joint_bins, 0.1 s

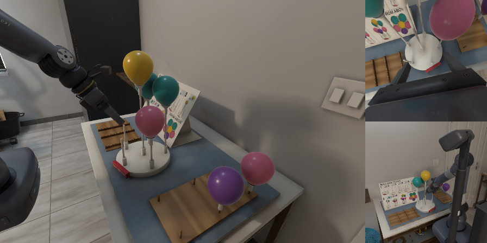R joints -11 7 124 -39 19 44, 434 29 1076, 58 -9 -81, -2 -99 10, 89. Torso joints 578. Base. Camera 321 -548 1340, 50 74 -45, 84 -54 5

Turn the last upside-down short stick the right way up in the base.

117 135 131 88 129 181 199 128 128 128 128
